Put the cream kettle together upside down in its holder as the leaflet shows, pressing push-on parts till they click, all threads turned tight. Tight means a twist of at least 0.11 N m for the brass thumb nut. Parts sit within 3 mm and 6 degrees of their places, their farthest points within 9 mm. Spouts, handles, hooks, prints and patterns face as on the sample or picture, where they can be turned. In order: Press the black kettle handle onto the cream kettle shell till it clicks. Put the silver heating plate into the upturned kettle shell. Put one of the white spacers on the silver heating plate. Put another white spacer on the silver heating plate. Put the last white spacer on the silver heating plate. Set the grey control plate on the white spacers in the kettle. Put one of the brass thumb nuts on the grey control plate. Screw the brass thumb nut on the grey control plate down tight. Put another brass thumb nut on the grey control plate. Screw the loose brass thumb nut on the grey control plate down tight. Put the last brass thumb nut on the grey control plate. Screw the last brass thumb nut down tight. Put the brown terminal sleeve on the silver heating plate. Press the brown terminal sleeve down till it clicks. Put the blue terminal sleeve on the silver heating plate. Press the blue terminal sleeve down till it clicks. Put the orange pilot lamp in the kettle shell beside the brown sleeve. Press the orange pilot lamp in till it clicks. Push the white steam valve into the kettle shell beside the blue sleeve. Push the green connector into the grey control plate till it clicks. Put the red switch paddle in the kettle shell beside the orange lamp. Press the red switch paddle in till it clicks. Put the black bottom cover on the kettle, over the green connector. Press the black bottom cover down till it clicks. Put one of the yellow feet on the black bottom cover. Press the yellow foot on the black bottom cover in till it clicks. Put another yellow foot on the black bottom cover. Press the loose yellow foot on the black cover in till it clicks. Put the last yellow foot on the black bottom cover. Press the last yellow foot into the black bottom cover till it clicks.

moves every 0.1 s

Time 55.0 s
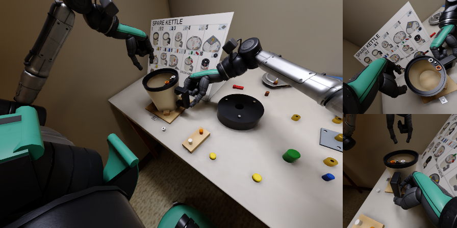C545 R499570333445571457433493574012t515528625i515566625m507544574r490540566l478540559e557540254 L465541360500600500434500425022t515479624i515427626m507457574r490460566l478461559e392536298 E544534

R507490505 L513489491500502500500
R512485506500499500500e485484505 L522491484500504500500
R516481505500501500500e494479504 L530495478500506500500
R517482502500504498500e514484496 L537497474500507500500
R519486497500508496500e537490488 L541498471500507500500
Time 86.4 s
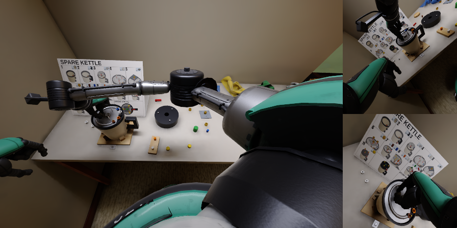C550 R425602333500600500494500600007t515530624i516557626m506546563r489543556l478542551e511555321 L397598281500600499486499401023t515480624i515426626m507457574r490460566l478461559e385537172 E468548

R501491500t500498500i499503500 L492520544500499501500e490533542
R504485501500499500500t500493500i499511499m500498503r500498504l501498502 L491521547500499501500e493530545
R511480502500496500500t500488500i499515499m500499504r500499503l500499503 L491521548501498501500
R524481504500492500500t500491500m500499507r500498507l501498505 L491521547
R536483506500488500500t500497500i500506500m500500504l500499503e544494520 L491521547
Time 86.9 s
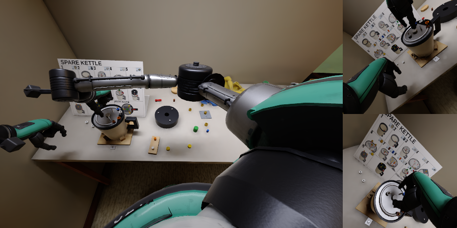C550 R431594334499600501486499599024t515519624i515572625m506544568r490541561l478540555e517553325 L393609305500600499488499401024t515480624i515426626m507457574r490460566l478461559e383553195 E468548

R545488508499485500500t500502500r500500504l500500502e555494520 L492521547501499501500
R549490508499483500500t500502500m500500502r500500502l500500502e561494516 L492521548
R550492508499483500500r500500502e565494510 L491520548501498501500
R550493508500483500500m500500502e566492504 L490520547
R551495508500482499500m500500502r500500502l501500501 L490519544
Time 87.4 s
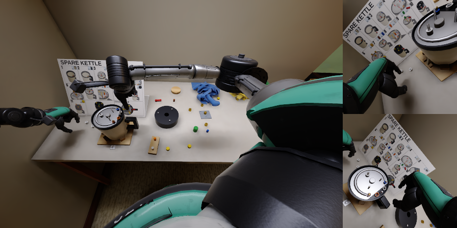C550 R456589338499600500457499590022t515521624i515573626m506544571r490541565l478540558e548550332 L388620329500600499490499400024t515480624i515426626m507457574r490460566l478461559e388562220 E468548

R551497508500482499500m500500502l501500501 L491518540501499501500i500501500
R551498508499483500500m500500502 L492514534
R550499508499483500500m500500502l500499501 L493511529501499501500
R547501508500484500500 L495509522501499501500
R543503507500485500500 L496506515
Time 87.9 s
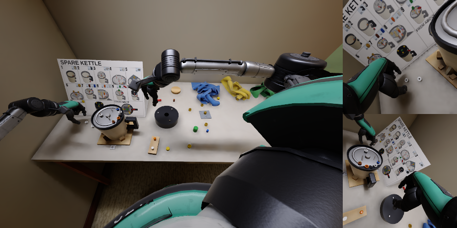C550 R481589342499600501432499573022t515521624i515573626m506544574r490541566l478539559e582544323 L385627344500600499491499400023t515480624i515427626m507457574r490460566l478461559e398564239 E468548

R537504506500488500500 L497503508
R530505505499490500500
R522505504499492500500l501500500
R516504503500494500500
R509502502
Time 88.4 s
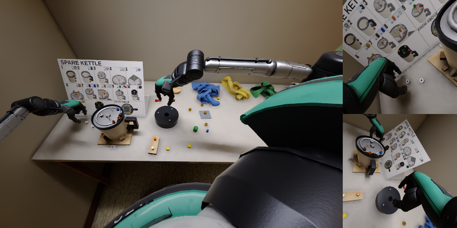C550 R494592345499600500422499562022t515521624i515573626m506544574r490541566l479539559e597538313 L384628345499600499492499400023t515480624i515427626m507457574r490460566l478461559e400563242 E468548

hold
hold
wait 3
R500500499
R500501499
hold
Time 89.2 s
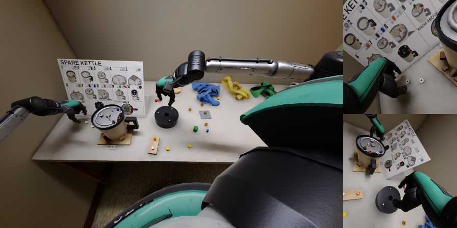C550 R494592345499600500422499562022t515521624i515573626m506544574r490541566l479539559e597537312 L384628345499600500492499400023t515480624i515427626m507457574r490460566l478461559e400563242 E468548

hold
hold
L500510500t500495500i500506500
L500519500500499500500
L500523499t500495500i500506500
L499519500t500496500i500507500
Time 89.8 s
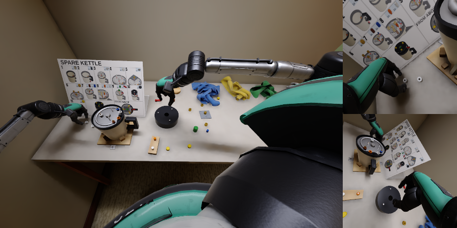C550 R494592345499600500422499562022t515521624i515573626m506544574r490541566l479539559e597537312 L384634345499600499492499400016t515475624i515433626m507457574r490460566l478461559e402565243 E468548

L500514500t500496500i500506500
L500509500t500496500i500507500
L500504500t500496500i501507500
Lt500496500i501507500
Lt500496500i501507499
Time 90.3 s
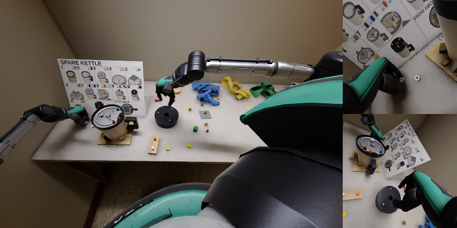C550 R494592345499600500422499562022t515521624i515573626m506544574r490541566l479539559e597537312 L384638345499600499492499400005t515470624i516443626m507457574r490460566l478461559e404567245 E468548

Lt500495500i501507499
Lt500497499i500505498
Lt500492498i501508497m500500498r500499498l500500498
Lt501490497i502509496m500500497r500500497l501500497
Lt501489497i502510497m500500497r500500497
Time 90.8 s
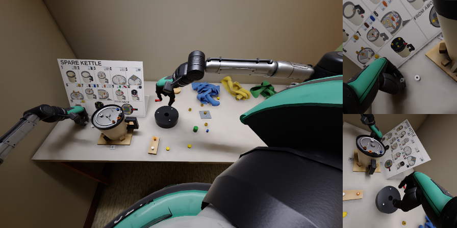C550 R494592345499600500422499562022t515521624i515573626m506544574r490541566l479539559e598537312 L384638345499600499492499400003t515469625i516446626m507457572r490460564l479460558e404567245 E468548

Lm500500497r500500497l501499498
Lm500500497r500500497l501500498
L500499500
L501494499500499500500t501491498m500500497r500500497l500500498
L503486499500498500500
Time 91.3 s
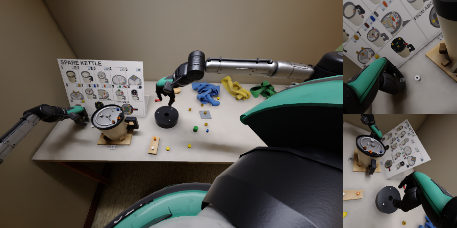C550 R494592345499600500422499562022t515521624i515573626m506544574r490541566l479539559e597537312 L384637345499600499493499400002t515468624i517445626m507457568r490460560l479460554e404567244 E468548

L508477498500496500500m500500497r500499497l500500498
L513469498500493500500e482490485
L519461497500489500500t502490497m500500497l500499498
L523455497500486500500m500499498r499499499
L527452496499484500500
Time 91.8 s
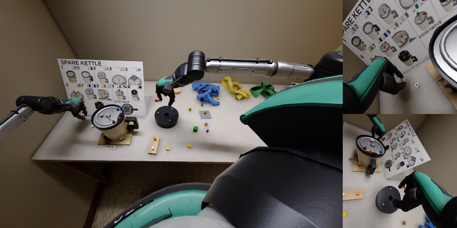C550 R494592345499600500422499562022t515521624i515573626m506544574r490541566l479539559e598537312 L392621344499600500508500400003t515468624i517445626m507456564r490459557l479459552e395562237 E468548

L528450497499484499500
L528450497500483499500m500499499r500499499l500499499
L529452497500483500500
L531462496500482500500e502488511
L533472496500481499500
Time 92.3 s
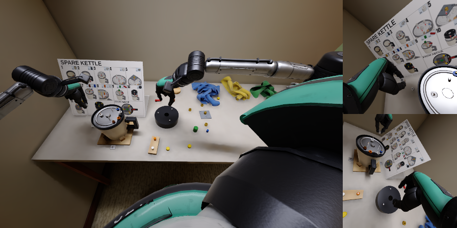C550 R494592345499600500422499562022t515521624i515573626m506544574r490541566l479539559e597537312 L406597343499600500538501407003t515468624i517445626m507455563r490458556l478458551e393556238 E468548

L534484496499480499500
L534492496499480500500
L533498496499481500500
L532501496500481500500
L529503496500483500500
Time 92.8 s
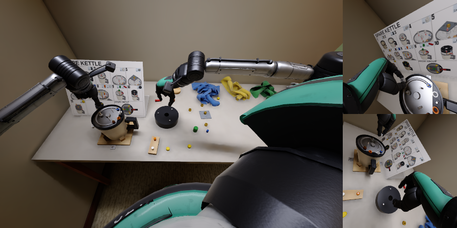C550 R494592345499600500422499562022t515521624i515573626m506544574r490541566l479539559e597537312 L423593341499600500567500426003t515468624i517445626m507455563r490458556l478458551e400557247 E468548

L526504496500485500500
L520505497500488500500
L516505498500490500500
L511504499499493500500
L508503499499496500500
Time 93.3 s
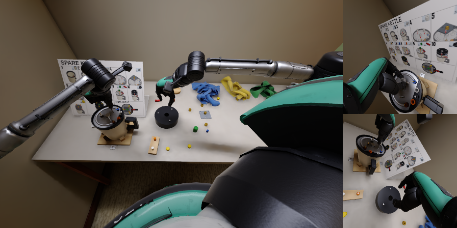C550 R494592345499600500422499562022t515521624i515573626m506544574r490541566l479539559e597537312 L433595339500600500581500441003t515468624i517445626m507455563r490458556l478458551e408559253 E468548

L504501499500498500500
hold
hold
hold
L499501500
L497502500
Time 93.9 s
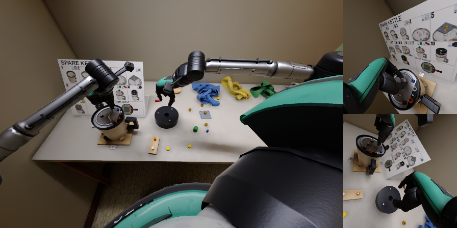C550 R494592345499600500422499562022t515521624i515573626m506544574r490541566l479539559e597537312 L434596339500600500582500443003t515468624i517445626m507455563r490458556l478458551e409560254 E468548

L497503499e497498499
L498504499
L499504500
L500505500
L500505500
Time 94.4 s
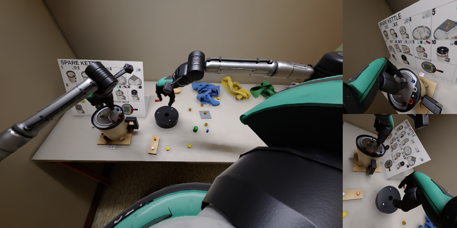C550 R494592345499600500422499562022t515521624i515573626m506544574r490541566l479539559e598537312 L433598339500600500582500443003t515468624i517445626m507455563r490458556l478458551e408560253 E468548

L500506500
L500506500
L500506499
L500505499
L500505500t503490498i501509497r500499500
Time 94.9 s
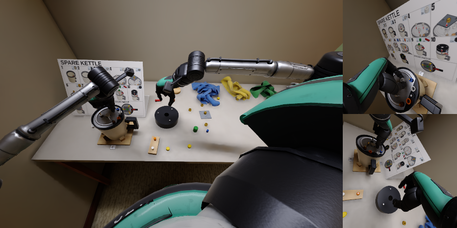C550 R494592345499600500422499562022t515521624i515573626m506544574r490541566l479539559e597537312 L433601339499600500582500443003t515468624i517445626m507455563r490458556l478458551e408561253 E468548

L500505500
L500505500
L500505500
L500505500
L500504500t500491497
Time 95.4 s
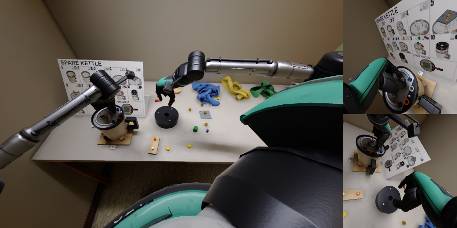C550 R494592345499600500422499562022t515521624i515573626m506544574r490541566l479539559e597537312 L433604339499600500582500443003t517468625i516445626m507455563r490457556l478458551e409562252 E468548

hold
L500500500
hold
hold
hold
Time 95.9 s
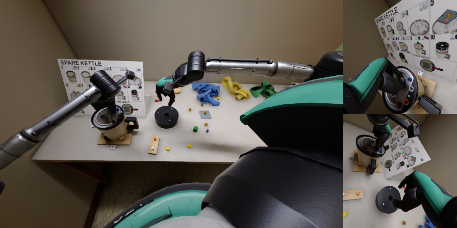C550 R494592345499600500422499562022t515521624i515573626m506544574r490541566l479539559e597537312 L433604339499600500582500443003t517468624i516445626m507455563r490457556l478458551e409562252 E468548

hold
hold
Lt500491498
Lt500496499i501504499
Lt500501500i500499500
hold
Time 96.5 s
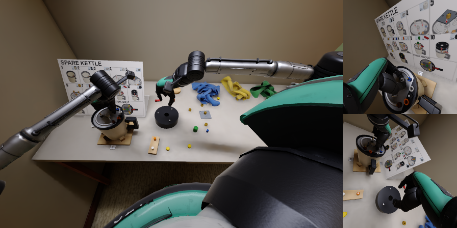C550 R494592345499600500422499562022t515521624i515573626m506544574r490541566l479539559e597537312 L433604339499600500582500443005t516469625i517445626m507455563r490457556l478458551e409562252 E468548

L500500499t500501500i499498500
Lt500502500i499498500
Lt500503500i499496500
Lt500508500i499486499m500499503r500500503l500501501
Lt499512500i499479498m500501506r500501504l501502505
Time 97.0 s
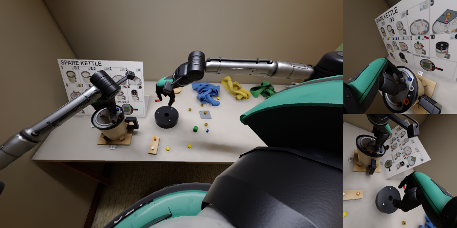C550 R494592345499600500422499562022t515521624i515573626m506544574r490541566l479539559e597537312 L433604339499600500582500443012t516474625i516440626m507455563r490457557l478458551e409562252 E468548

Lt499509500i499479498m500503506r500504505l500502504
Lt499503500i500493500m500502506r500502505l501501506
Lt500498500i500497501m500500506r500500504
Lt500498500r500499503l501501504
Li500499501r500500502l500500502
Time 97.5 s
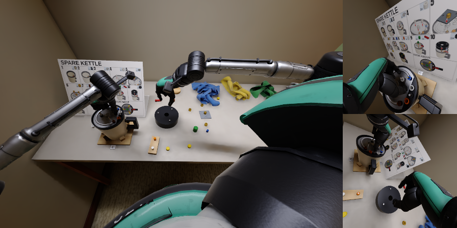C550 R494592345499600500422499562022t515521624i515573626m506544574r490541566l479539559e597537313 L433603339499600500582500443024t515480625i515426625m507456573r490459564l479461558e408562252 E468548

L500500501l500500501
L500497501r500501501
L500494501r500500501
L499486501500501500500
L497479500500503500500i501500500
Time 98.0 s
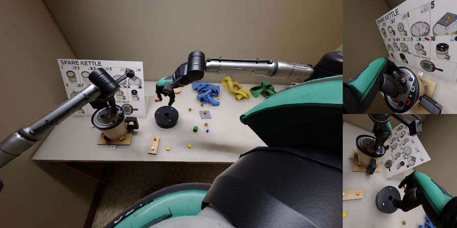C550 R494592345499600500422499562022t515521624i515573626m506544574r490541566l479539559e597537312 L433601339499600500582500443024t515480625i515425626m507456574r490460566l479461559e408561253 E468548

L492477499500507500500i500501500
L487482499500512500500i500502500
L484488500500516500500
L481492500500518500500
L481495500500518500500
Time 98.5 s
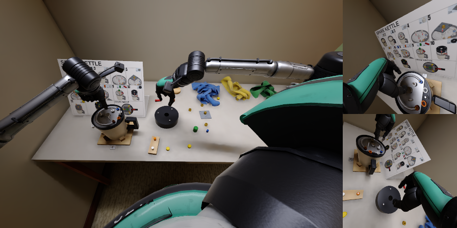C550 R494592345499600500422499562022t515521624i515573626m506544574r490541566l479539559e597537312 L427593339499600500567500426024t515480625i515427626m507456574r490460566l479461559e401558247 E468548

L481497500500518500500
L482499500500518500500
L482500500500518499500e485494483
L482502500500518499500
L481503500500519500500
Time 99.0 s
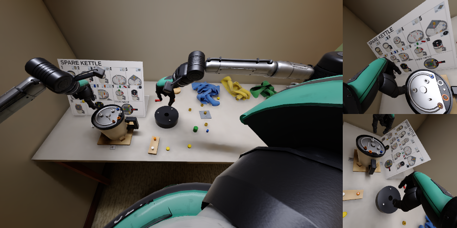C550 R494592345499600500422499562022t515521624i515573626m506544574r490541566l479539559e597537312 L417592339499600500540500408024t515480625i515427626m507456574r490460566l479461559e393555239 E468548

L481508500500519500500
L481512500500518500500
L481519500500518499500
L482526500500518499500
L481535500500518500500
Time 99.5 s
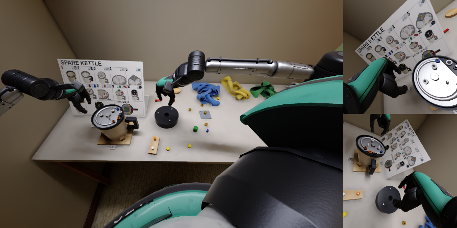C550 R494592345499600500422499562022t515521624i515573626m506544574r490541566l479539559e597537312 L407600339500600499508499400024t515480625i515427626m507456574r490460566l479461559e391557233 E468548

L482540500500519500500
L483541500501518500500
L484538501501516500500
L485534501500514500500
L488529500500512500500
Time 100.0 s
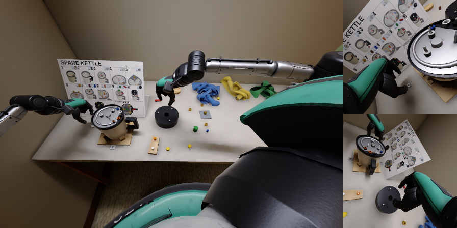C550 R494592345499600500422499562022t515521624i515573626m506544574r490541566l479539559e598537312 L399620339500600499478499402024t515480625i515427626m507456574r490460566l479461559e394563233 E468548

L491522500501510500500
L493516500501508501500
L495510500
L499504500500502500500
L500500500
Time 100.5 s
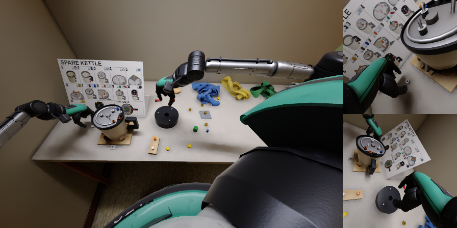C550 R494592345499600500422499562022t515521624i515573626m506544574r490541566l479539559e598537312 L396628339500600500467500406024t515480625i515427626m507456574r490460566l479461559e397565236 E468548

hold
hold
hold
L499509500t500496500i500504500
L499518500500500501500t500494500i500506500
L500523500i500506500
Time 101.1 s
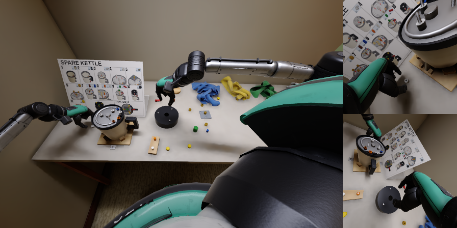C550 R494592345499600500422499562022t515521624i515573626m506544574r490541566l479539559e597537312 L395632339500600500467499406019t515477625i515430626m507456574r490460566l479461559e398567237 E468548

L500519500t500495500i500506500
L500514500t500495500i500506500
L500508500t499495500i500506500
L501504500t500495500i501506500
Lt500495500i501506500
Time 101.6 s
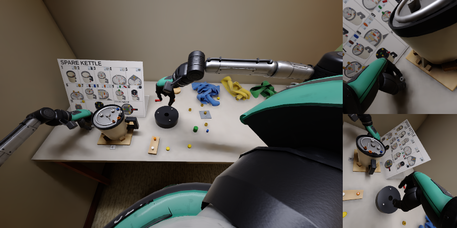C550 R494592345499600500422499562022t515521624i515573626m506544574r490541566l479539559e597537312 L395638339499600500467499406007t515469625i515439626m507456574r490460566l479461559e401569238 E468548

L500500500t500495500i501506500
Lt500497500i500505500
Lt500495498i500506498
Lt501491497i501509496m500500497r500500497l500500497
Lt501490497l501500497
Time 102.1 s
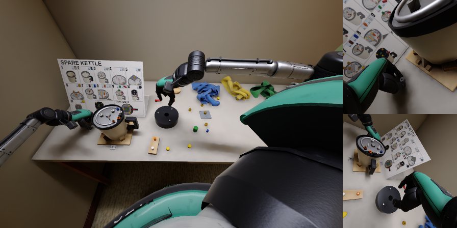C550 R494592345499600500422499562022t515521624i515573626m506544574r490541566l479539559e597537312 L395638339499600500467499406003t515467625i516443626m507456573r490460565l479461559e401569238 E468548

Lt501489497i501510497m500500497r500500497
Lm500500497r500500497l501499498
Lm500500497l500500498
L500499500t502490497m500500497r500500497l500500498e498496500
L500494499i502509497m500500497r500500497l500500498
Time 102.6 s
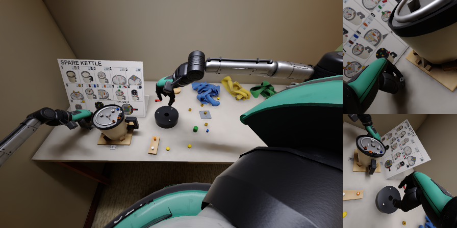C550 R494592345499600500422499562022t515521624i515573626m506544574r490541566l479539559e597537312 L395638339499600500467499406002t514467624i516443626m507456568r490460561l479460555e400569238 E468548

L501487499
L505479498500502500500m500500497r500499497l500499498
L509472497499503500500
L513464496499505500500t503490498m500500497l500499498
L516458495500506500500m500499498r499499499
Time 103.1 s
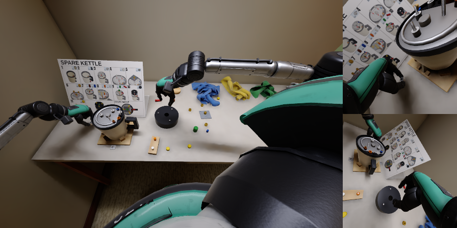C550 R494592345499600500422499562022t515521624i515573626m506544574r490541566l479539559e598537312 L398627338499600499463499407002t514466624i517443626m507456564r491459557l479459552e396565235 E468548

L518455494500507500500
L518454494500507500500
L518453495500507499500r500498499l500499500e490482498
L519453494499507499500
L521455493499508500500
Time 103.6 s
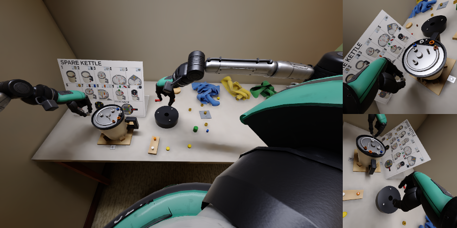C550 R494592345499600500422499562022t515521624i515573626m506544574r490541566l479539559e597537312 L408603335499600500452499412002t515466625i517443626m507455563r490457556l478458551e390557232 E468548

L526459492500510500500
L533470490500512499500
L539482488499514499500
L539496487499515499500
L534505489500513500500
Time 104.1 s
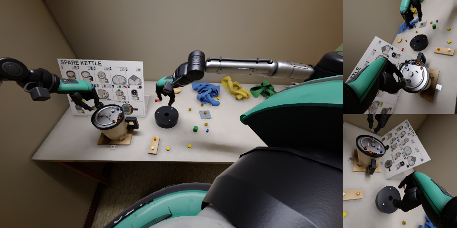C550 R494592345499600500422499562022t515521624i515573626m506544574r490541566l479539559e597537312 L425590330499600500434499425002t515466625i517443626m507455563r490457556l478458551e390554234 E468548

L527511491500510500500
L520512494500508499500
L513511496499505499500
L508508497499503499500
L504504499500502500500
